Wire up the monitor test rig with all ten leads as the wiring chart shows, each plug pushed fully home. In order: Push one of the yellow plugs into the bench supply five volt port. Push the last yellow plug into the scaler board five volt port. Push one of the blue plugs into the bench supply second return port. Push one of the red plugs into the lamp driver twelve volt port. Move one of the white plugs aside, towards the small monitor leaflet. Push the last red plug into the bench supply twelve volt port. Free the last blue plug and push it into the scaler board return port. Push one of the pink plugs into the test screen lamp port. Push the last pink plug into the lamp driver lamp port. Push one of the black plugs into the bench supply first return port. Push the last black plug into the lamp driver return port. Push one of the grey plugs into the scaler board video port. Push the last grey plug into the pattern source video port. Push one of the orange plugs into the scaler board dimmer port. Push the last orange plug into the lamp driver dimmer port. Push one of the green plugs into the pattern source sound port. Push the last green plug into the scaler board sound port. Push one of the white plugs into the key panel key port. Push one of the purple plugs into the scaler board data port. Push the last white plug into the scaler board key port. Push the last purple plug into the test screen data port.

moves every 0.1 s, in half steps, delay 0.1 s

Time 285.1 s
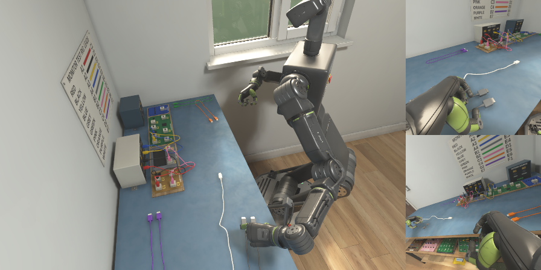C540 R546691531510550414401500489009t518530606i518564608m507543574r490540566l479539559e635694596 L531716368504585553600500491015t518475607i518432608m506457574r490460566l478461559e598678397

L500512514500494500500
L499528522500490500500
L501536520500488500500
L501534513500488500500
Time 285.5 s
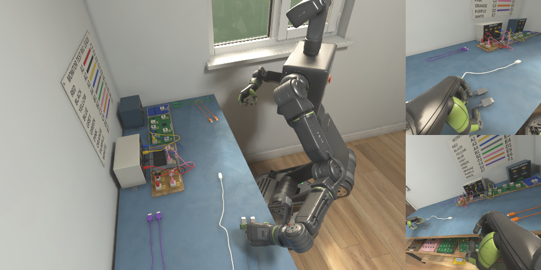C540 R546691531510550414401500489009t518530606i518564608m507543574r490540566l479539559e635694596 L531719370502585553600500495015t518475607i518432608m506457574r490460566l478461559e599680399

L500528510
L499518512
L498508516
L499502522
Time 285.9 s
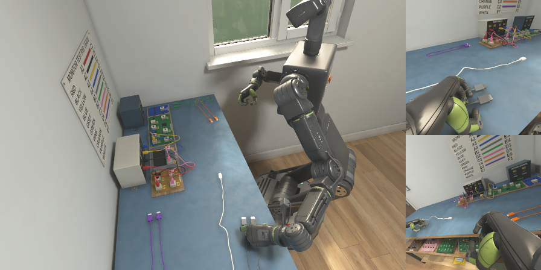C540 R546691531510550414401500489009t518530606i518564608m507543574r490540566l479539559e635694596 L531726373499585553600500501015t518475606i518432608m506457574r490460566l478461559e601683404

L500500524i499500500
L499500526
L498502523t499500500
L499502519
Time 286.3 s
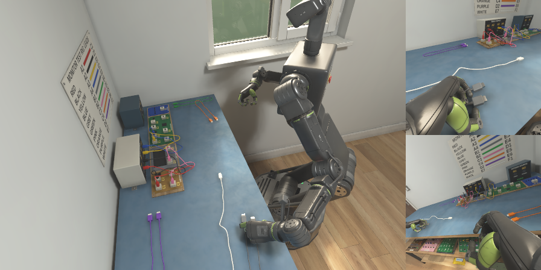C540 R546691531510550414401500489009t518530606i518564608m507543574r490540566l479539559e635694596 L531726377499585553600500501014t517474606i517432608m506457574r490460566l478461559e603685406

L499504512i500499500
L500506507
L499506504t500501501
Lt500501502
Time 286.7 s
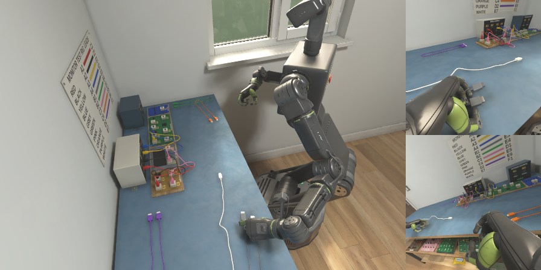C540 R547691531510550414401500489009t518530606i518564608m507543574r490540566l479539559e635694596 L531726378499585553600500501014t517474605i517432607m506457574r490460566l478461559e603685407

hold
hold
L498502506t500496501i500504500
L499500509
